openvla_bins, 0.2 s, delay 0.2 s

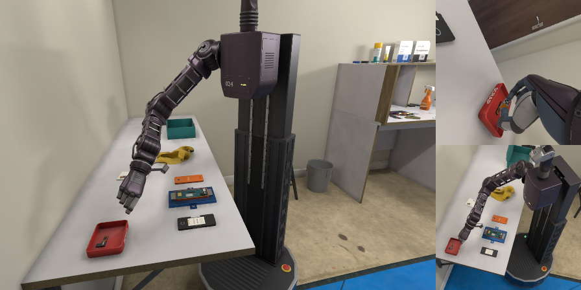R -269 194 716, -44 89 14, 22 26 -94, 11, tips 15 22 91, 15 54 93, 6 38 53, -8 36 47, -19 35 43. Base. Camera 1257, -1 -94 -34

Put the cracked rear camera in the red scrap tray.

120 139 120 129 128 132 0 128 128 128 128 128 128 128 128 128 128 128 128 128 128 128 128 128 128
